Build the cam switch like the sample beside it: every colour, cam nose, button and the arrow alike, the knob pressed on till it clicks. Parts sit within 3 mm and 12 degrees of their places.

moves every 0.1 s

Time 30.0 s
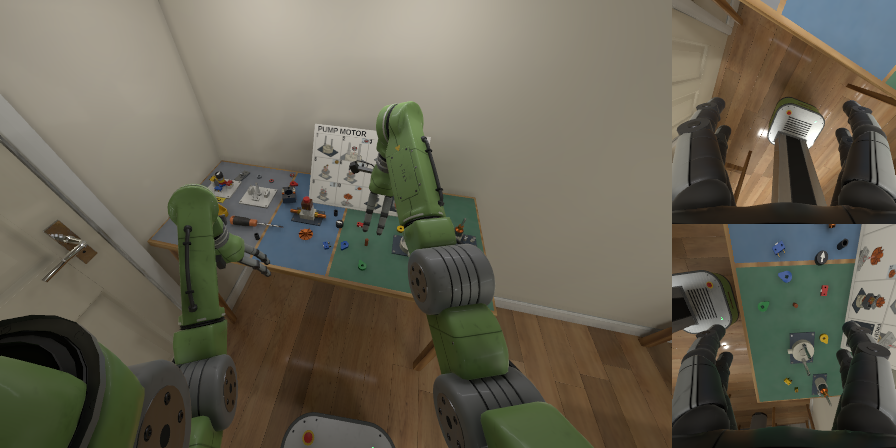C548 R529626377495600508525494597126t518426647i518574647m482574647r482426647e541586298 L436647340503600504598496520126t518574647i518426647m482426647r482574647e448613266

R501499499 L501499499
R502499499
R508501501501498498500
R519504504503496495500
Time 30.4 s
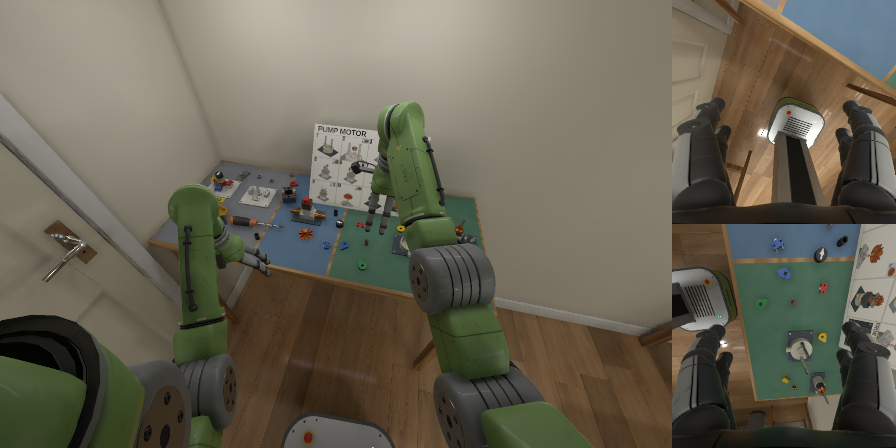C548 R531626377497600508523492597126t518426647i518574647m482574647r482426647e542586299 L436647340503600504598496520126t518574647i518426647m482426647r482574647e448613266

R532507508504493491500
R544509511505490487500
R557510513505487483500
R569509513505484479500
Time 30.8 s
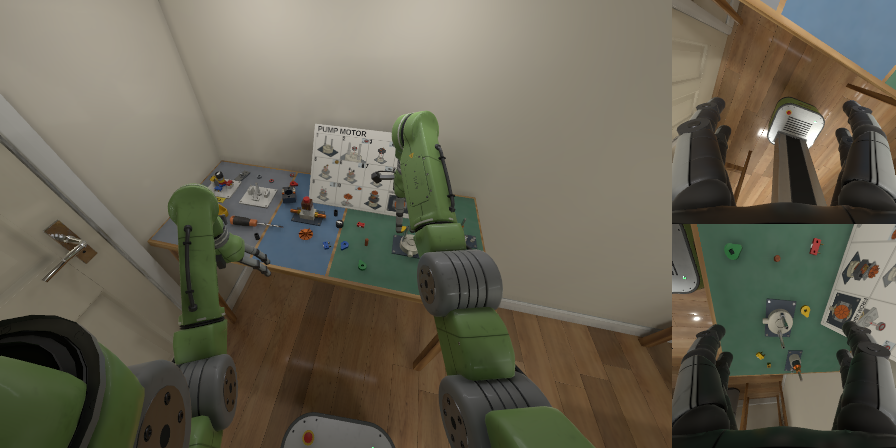C548 R553630383516597516504483598126t518426647i518574647m482574647r482426647e546589298 L436647340503600504598496520126t518574647i518426647m482426647r482574647e448613266

R580507512503481475500
R590504509500479470500
R598499505497477465500
R603494499491475461500e521524492
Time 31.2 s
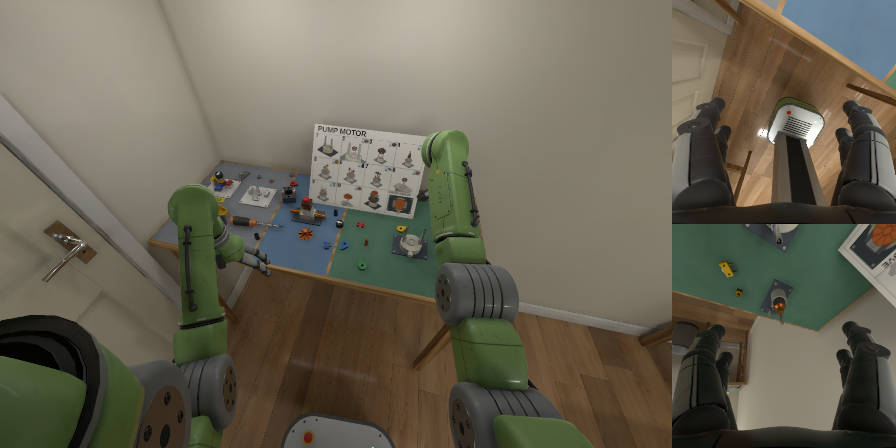C548 R593631386551582524465494594126t518426647i518574647m482574647r482426647e554595296 L436647340503600504598496520126t518574647i518426647m482426647r482574647e448613266

R606488492485475457500e522525491 Le500500502
R605481486478475455500e523525488
R600476480471475453500e523524485 Le500499502
R592473475463477451500e522526482
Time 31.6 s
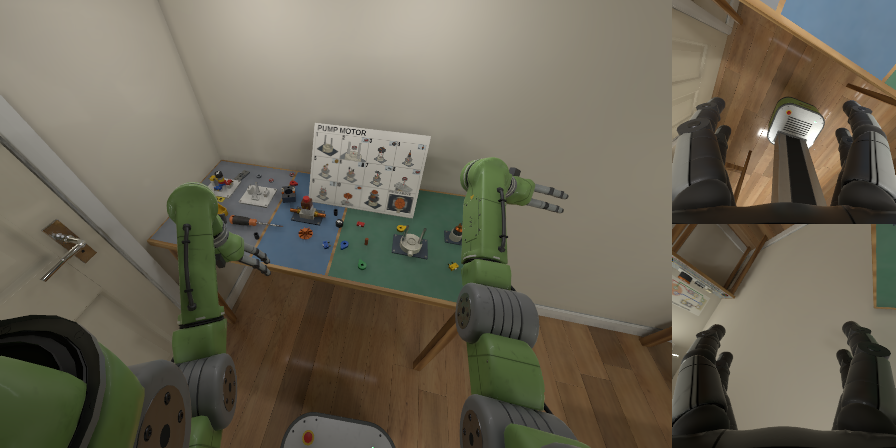C548 R639621380585546526450557565126t518426647i518574647m482574647r482426647e564605291 L436646340503600504598496520126t518574647i518426647m482426647r482574647e448612266

R582470471456480450500e520526480 Le500500502
R570471470451483450500e519526477
R558475470445486451500e517526474 Le500499501
R546482470441490451500e515525473
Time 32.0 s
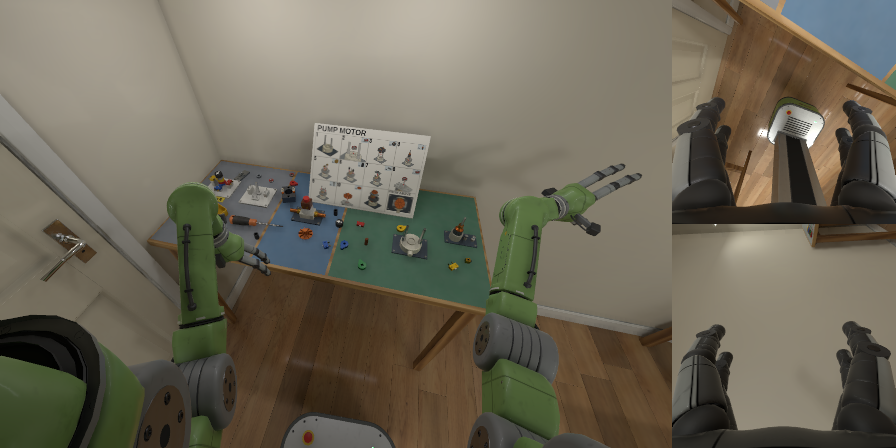C548 R668608367595501531503599489126t518426647i518574647m482574647r482426647e572616281 L436646340503600504598496520126t518574647i518426647m482426647r482574647e448612267

R535490472438493452500e512523471
R524499477438494455500e509523472 Le500500501
R512501488445493460500e507518476
R502502500458489467500e506511482 L499500499
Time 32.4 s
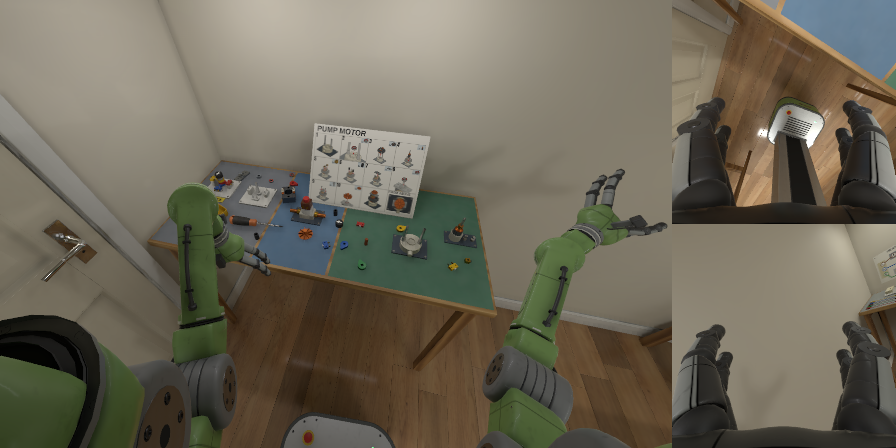C548 R676607361583479552555539426126t518426647i518574647m482574647r482426647e576624270 L436646340503600504598496520126t518574647i518426647m482426647r482574647e448612267

R498510505471486479500
R498522503479484490500
R498530497485483497500
R496533492487484501500
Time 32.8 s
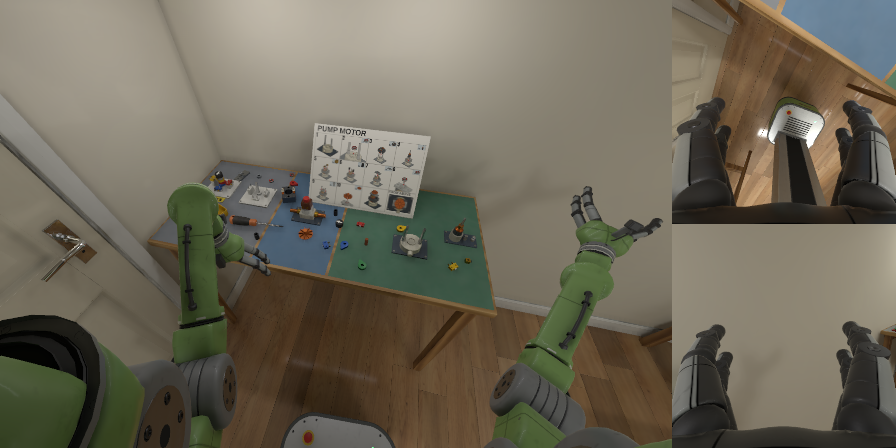C548 R675618363565488575576508435126t518426647i518574647m482574647r482426647e578627263 L436646340503600504598496520126t518574647i518426647m482426647r482574647e448612267

R494532490488486502500
R492530489489486502500e502499488
R491528488490487502500e502499490
R491525487492489502500e502500491
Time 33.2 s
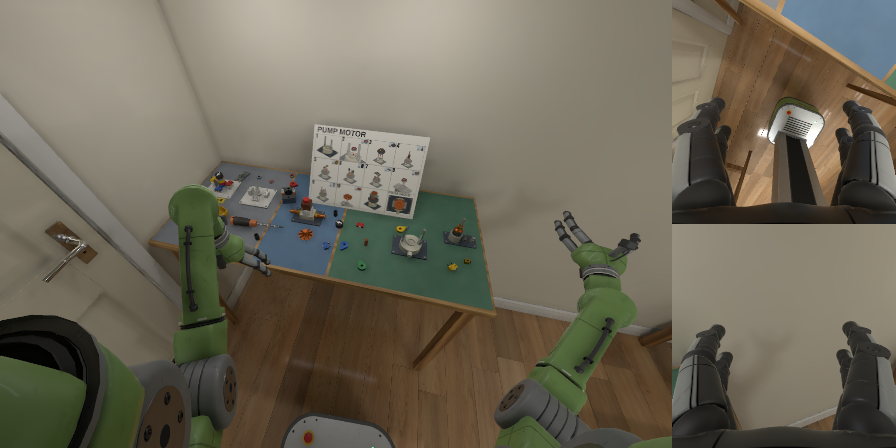C548 R671633358550503587587501450126t518426647i518574647m482574647r482426647e579629258 L436647340503600504598496520126t518574647i518426647m482426647r482574647e448613267

R491523488493491503500e501501492
R492518489494492502500e501499494 Le500501501
R493514490495493502500
R494510492496495501500
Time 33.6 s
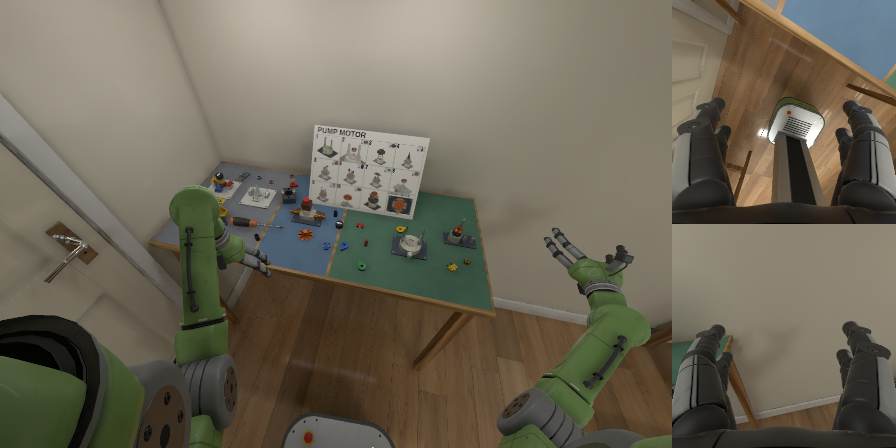C548 R668642354540512591592500460126t518426647i518574647m482574647r482426647e579629255 L436648340503600504598496520126t518574647i518426647m482426647r482574647e448614267

R495507494497497501500
R497503496
R499500498500499500500
hold
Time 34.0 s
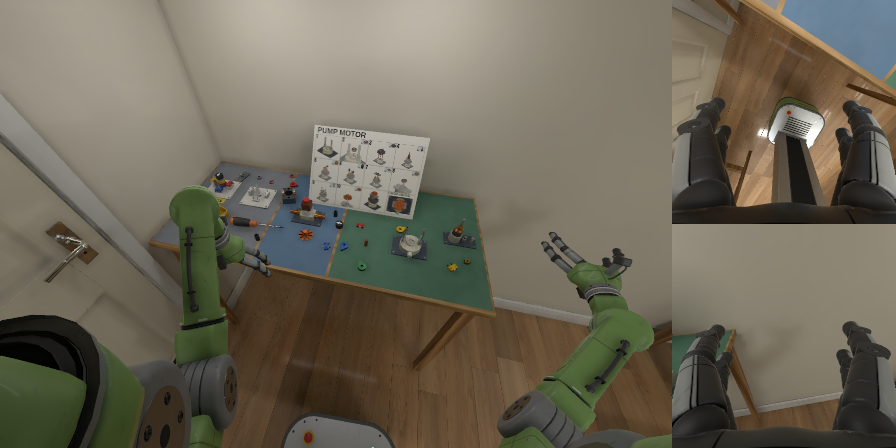C548 R667643353537514592593500462126t518426647i518574647m482574647r482426647e579630254 L436648340503600504598496520126t518574647i518426647m482426647r482574647e448614267

hold
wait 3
R498498499
hold
hold
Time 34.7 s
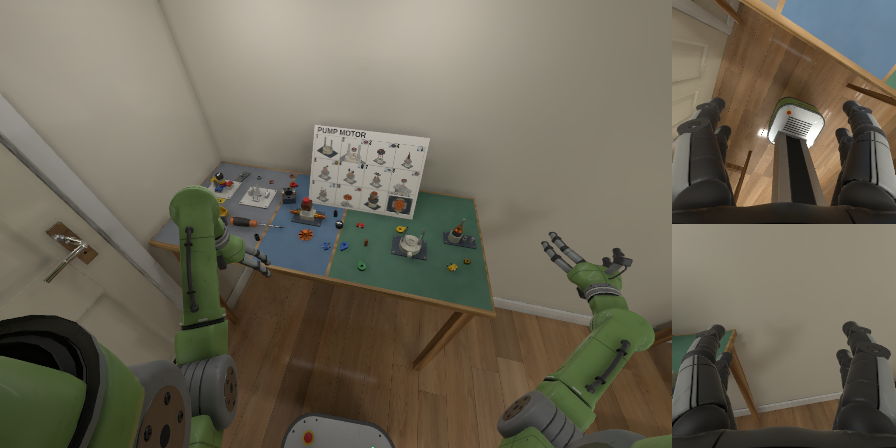C548 R667643353537514592593500462126t518426647i518574647m482574647r482426647e578629254 L436648340503600504598496520126t518574647i518426647m482426647r482574647e448614267

Re501500500 Le499501501
R499501499e501503500 L499502499e499504501
R499508498e501508500 L499509499e500509501
R499516499e500513500 L499516499e500515499
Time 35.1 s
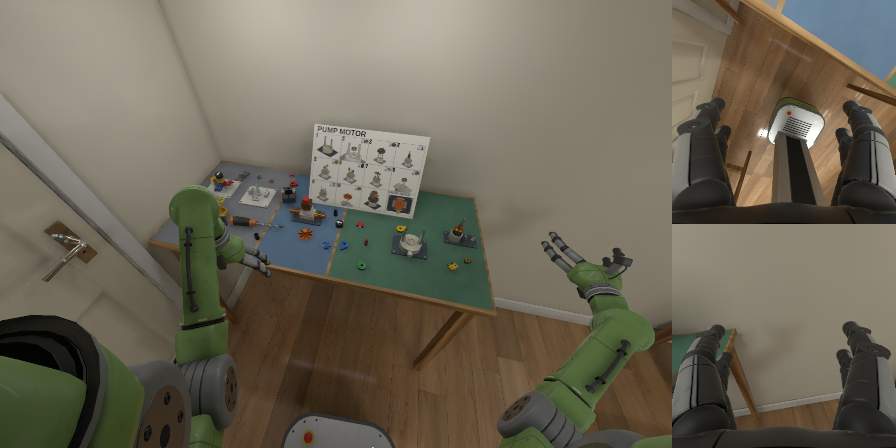C548 R667643353537514592593500462126t518426647i518574647m482574647r482426647e578629254 L436648340503600504598496520126t518574647i518426647m482426647r482574647e448614267

R499518499e501515501 L500519499e500517499
R500515499e501515501 L500516499e500516500
R500515499e501516500 L499515499e500516500
R499515499e500516500 L499516499e500516501
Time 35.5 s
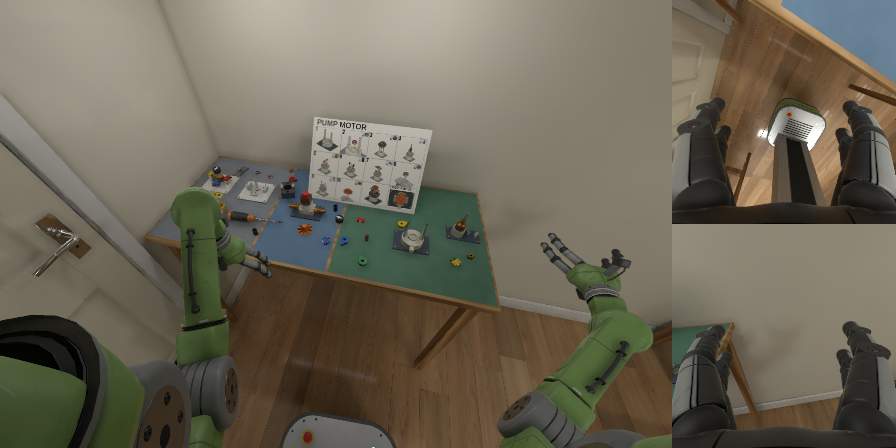C548 R667644353537514592593500462126t518426647i518574647m482574647r482426647e579629254 L436649340503600504598496520126t518574647i518426647m482426647r482574647e448615267

R499514499e500516500 L499516499e500516500
R499514499e500516500 L499515499e500516501
R499514499e500516500 L499515499e500516501
R499514499e500516501 L499515499e500516501
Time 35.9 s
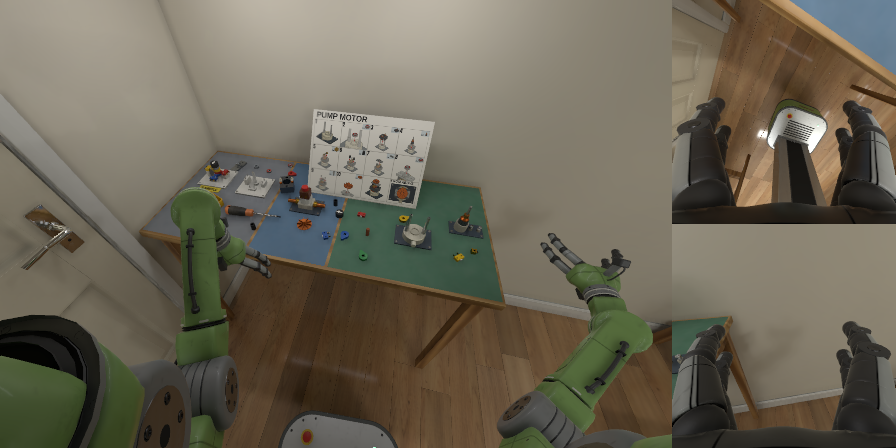C548 R667644353537514592593500462126t518426647i518574647m482574647r482426647e578629254 L436649340503600504598496520126t518574647i518426647m482426647r482574647e448615267

R499515500e501516501 L499515499e500516500
R499515499e501516501 L500515499e500516500
R500514499e501515500 L500515499e500515501
R500511499e501515500 L499513499e499514501
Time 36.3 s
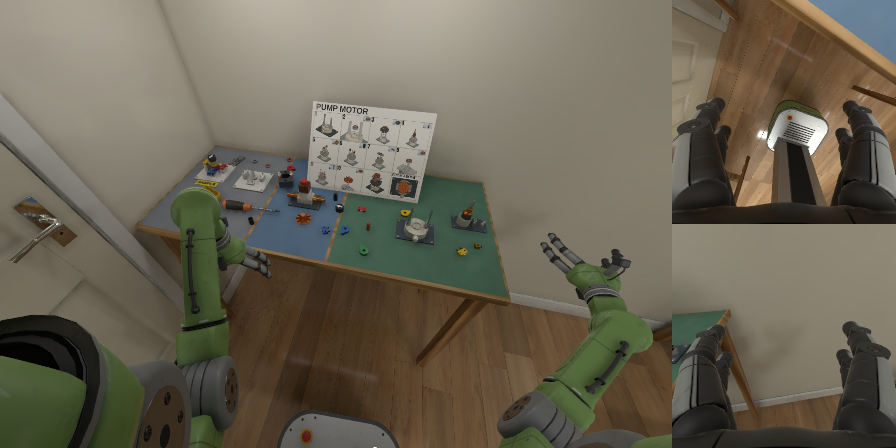C548 R667644353537514592593500462126t518426647i518574647m482574647r482426647e579629254 L436649340503600504598496520126t518574647i518426647m482426647r482574647e448615267

R499505499e501511500 Le499509502
hold
hold
hold
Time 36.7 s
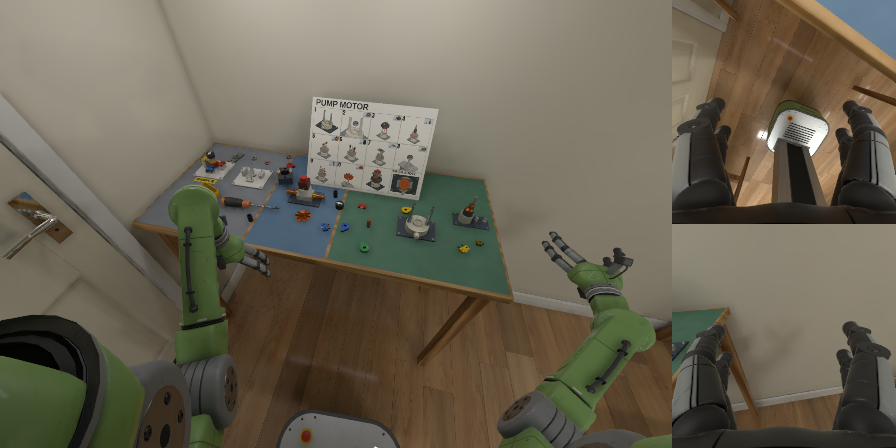C548 R667643353537514592593500462126t518426647i518574647m482574647r482426647e578629254 L436648340503600504598496520126t518574647i518426647m482426647r482574647e448614267

hold
L501498500501503500500t500498500i500502500m500502500r500498500
L502495501502505501500t500492500i500508500m500508500r500492500
L505494504504507501500t500488500i500512500m500512500r500488500
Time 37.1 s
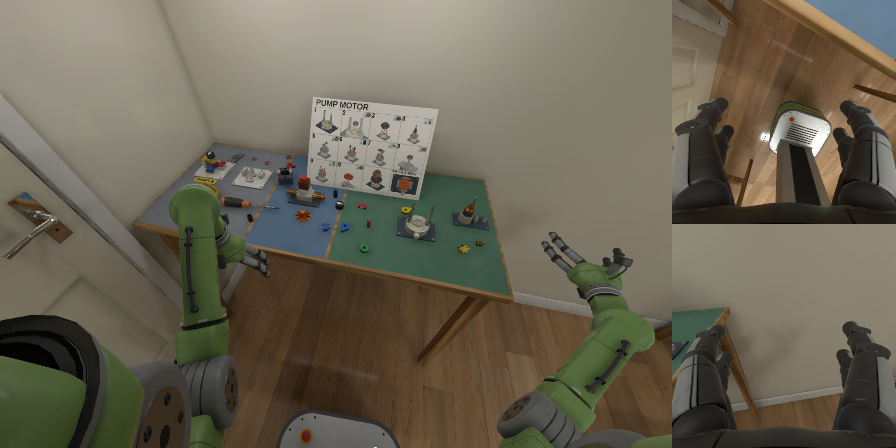C548 R667643353537514592593500462126t518426647i518574647m482574647r482426647e578629254 L437646340502600506599497515121t518569647i518432647m482432647r482568647e448614267

L510494509505510500500t500489500i500511500m500511500r500489500
L518496515505511500500t500492500i500511500m500511500r500489500
L525498520506512501500t500494500i500511500m500511500r500489500
L529500524507513500500t500495500i500511500m500511500r500489500e505507511
